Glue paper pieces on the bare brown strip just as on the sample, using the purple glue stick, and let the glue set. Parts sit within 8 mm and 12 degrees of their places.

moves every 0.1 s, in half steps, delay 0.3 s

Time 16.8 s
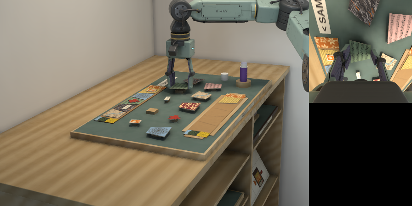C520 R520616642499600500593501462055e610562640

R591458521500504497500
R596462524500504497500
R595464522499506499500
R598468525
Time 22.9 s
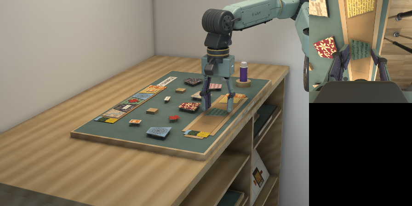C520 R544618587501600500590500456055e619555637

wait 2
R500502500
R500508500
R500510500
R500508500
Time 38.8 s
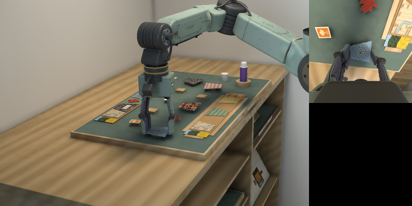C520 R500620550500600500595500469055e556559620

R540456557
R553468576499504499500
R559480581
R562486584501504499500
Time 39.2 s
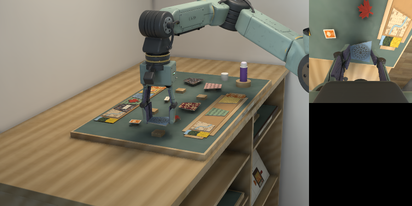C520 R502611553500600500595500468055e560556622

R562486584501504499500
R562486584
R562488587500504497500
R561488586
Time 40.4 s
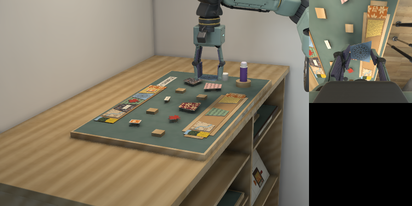C520 R541599608500600500592500461055e624558638

R559486584501504499500e561494474
R559488584501504499500e551504478
R561492586e551488470
R561496586500502500500e544488472
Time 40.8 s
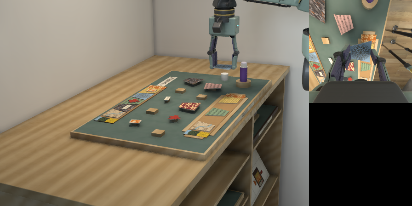C520 R555596627500600500591500458055e643557632

R559500584e536504481
R547516565
R531530543
R514530520
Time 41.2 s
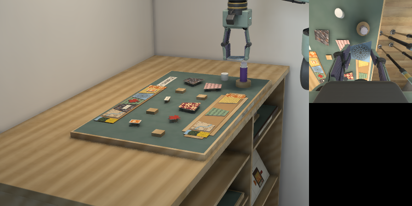C520 R568594646500600499590500456055e653556626

R503524505
R499514499
hold
R500502500
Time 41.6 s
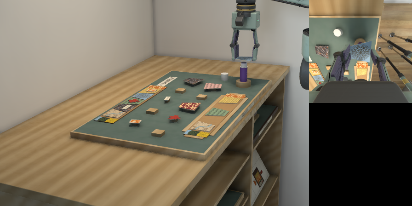C520 R576599656500600499590500456055e658560625

hold
hold
R500494500
R497488497
R490492484
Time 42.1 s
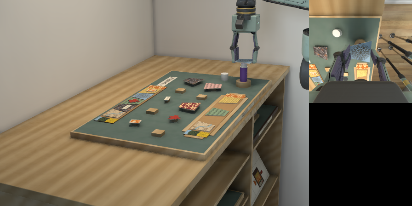C520 R576601656500600500590500456055e658561625

R485500471
R489508477
R495512490
hold
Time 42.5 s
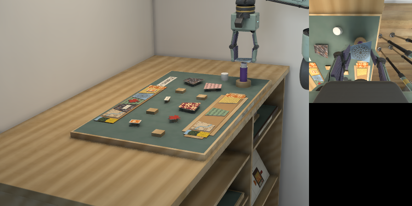C520 R574599654500600500590500456055e657560625

R500500500
R497480495
R493462483
R480468453
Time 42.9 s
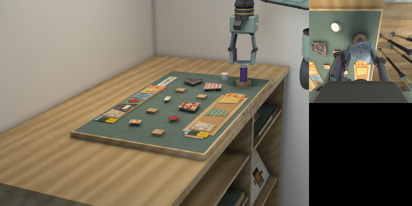C520 R573601652500600500590500456055e657560625

R466488424
R461508412
R460520409
R460532409e475484507
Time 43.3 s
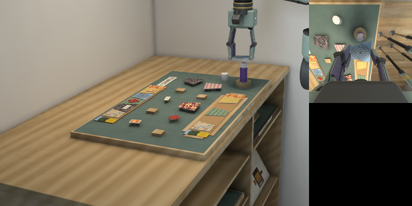C520 R570595644500600500590500456055e656557625

R461538412e469486510
R461542412e463490515
R461544412e453496520
R462546419e444524533
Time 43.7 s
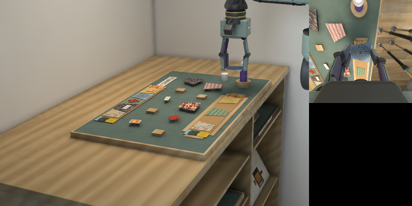C520 R561600624500600501590500456055e651553626

R467550426e440532535
R477550448
R487542470500500500500
R495524488
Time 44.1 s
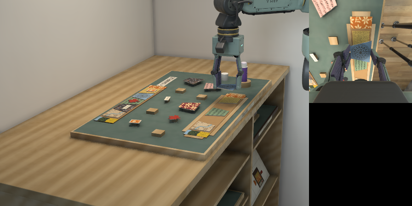C520 R553610606500600500590500456055e641553631

hold
R500500500
hold
hold
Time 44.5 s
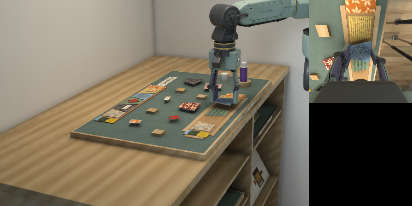C520 R551617600501600500590500456055e634556635

R500508500
R499516501
R499516501
R500512500500500500510
R500506500
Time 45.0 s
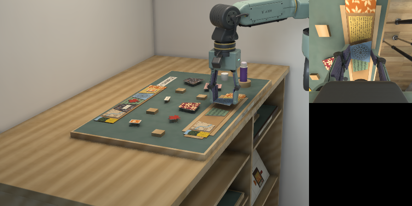C520 R551618600500600500590500456055e634556635

hold
hold
R500498500
R500492500
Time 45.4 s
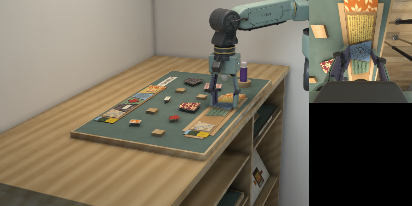C520 R551620600500600500590500456059e634557635

R500486500
R500490500
hold
R500500500
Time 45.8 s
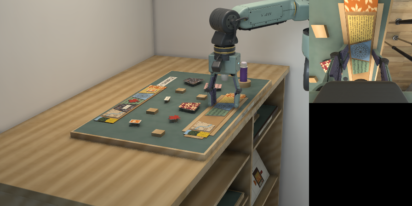C520 R550620600500600500590500456065e634557635

R500500500500500500469
hold
hold
hold
hold
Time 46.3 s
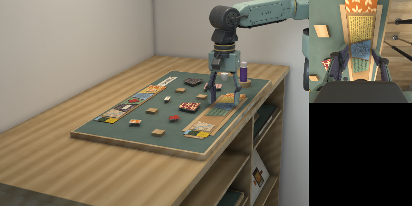C520 R550618600500600500590500456064e634557635

hold
hold
hold
R500502500
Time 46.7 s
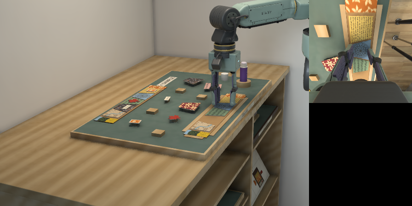C520 R550618600500600500590500456035e634557635

R500508500
R500510500
R500508500
hold
hold
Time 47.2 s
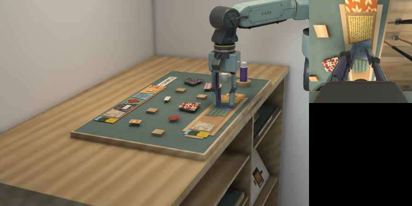C520 R550619600500600500590500456034e634557635

R499480501500500500537
R496458510
R490454539500504500500
R480462568500508500500
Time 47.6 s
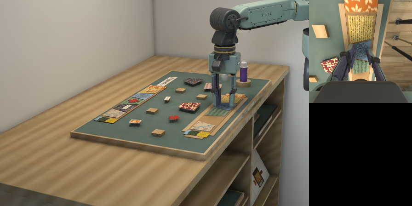C520 R551619600500600500590500456034e634557635

R474476587500510500500
R472490592500512500500
R471498597500512500500
R471498597500512500500
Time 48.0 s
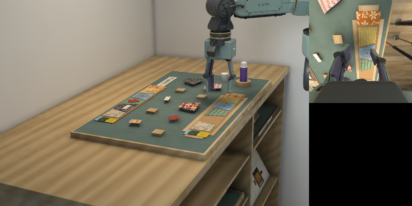C520 R547610611500600500588500452059e635555634

R473496594503510500500
R471496597503510500500
R471496597501512501500
R471498597501512501500
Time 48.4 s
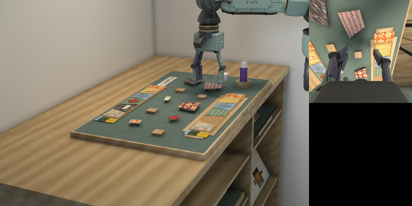C520 R541609631500600499583499445071e632557636

R472500595503512500500
R474504587503510500500
R479514569
R487520545504502501500
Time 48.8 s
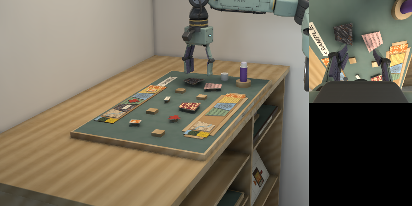C520 R535608652500600499578499438071e624559638

R493514520
R498504506
hold
hold
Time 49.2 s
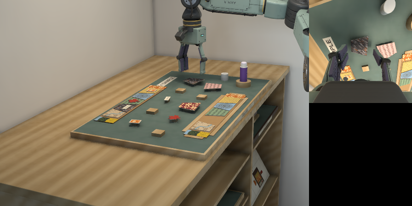C520 R531611666500600500576499435071e617561639

R499520501500502500500
R500538503
R501540501
R500528500
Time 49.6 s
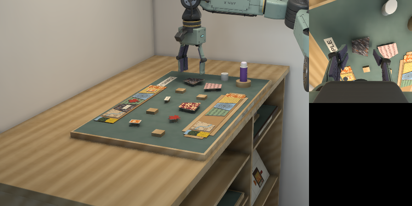C520 R531612666500600501576500435071e617561639

R500514500
hold
hold
R501500499500500500475
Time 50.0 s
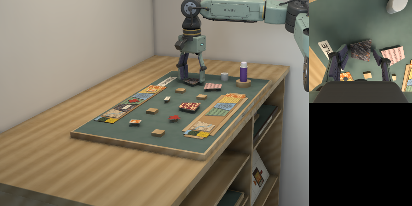C520 R531619666500600500575500434071e617565640

hold
hold
hold
hold
